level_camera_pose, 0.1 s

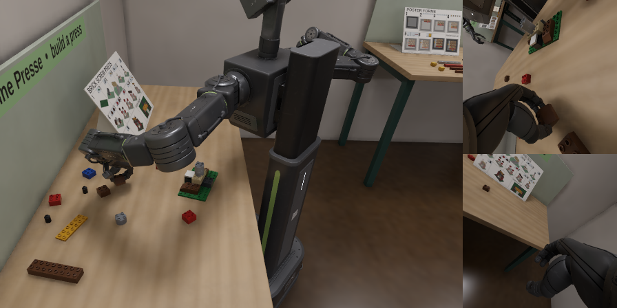R 307 535 1535, 0 100 0, -95 0 31, 34, tips 13 16 105, 20 62 105, 6 63 105, -8 34 55, -18 32 50. L -316 691 844, -34 93 16, -72 -14 -68, 26, tips 13 -20 104, 21 -58 105, 6 -59 105, -8 -33 49, -18 -33 44. Base. Camera 737, 4 56 83, 100 -8 0
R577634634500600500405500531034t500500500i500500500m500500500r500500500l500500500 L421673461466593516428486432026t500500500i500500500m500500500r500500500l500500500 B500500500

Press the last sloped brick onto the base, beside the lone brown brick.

R577634634500600500405500531035 L431677462470593521419487443011t503469487i497517494m499516493r500499499l500499499
